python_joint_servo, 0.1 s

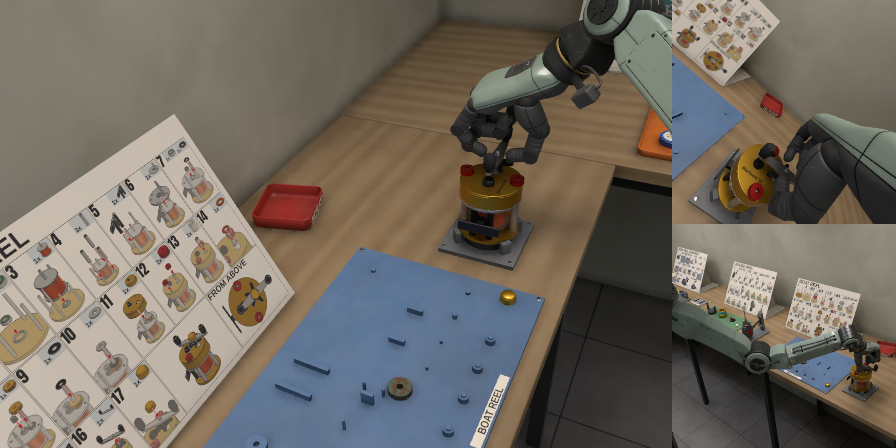R joints 14 44 63 27 -77 -49, 820 -81 128, 9 -4 -99, 82 56 6, 14, tips 22 33 129, 24 79 131, 8 54 83, -13 49 75. Torso joints 623. Base. Camera 185 474 635, 73 -33 -60, -47 -88 -8
arm.servo_j([0.246, 0.770, 1.101, 0.466, -1.336, -0.856])
arm.gripper.move(0.014)
arm.move_thumb(0.022, 0.033, 0.129)
arm.move_index(0.024, 0.079, 0.131)
arm.move_middle(0.008, 0.054, 0.083)
arm.move_ring(-0.013, 0.049, 0.075)
torso.move(0.623)
base.move(0.000, 0.000, 0.000)

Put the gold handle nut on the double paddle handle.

arm.move_middle(0.008, 0.052, 0.088)
arm.move_ring(-0.013, 0.048, 0.079)
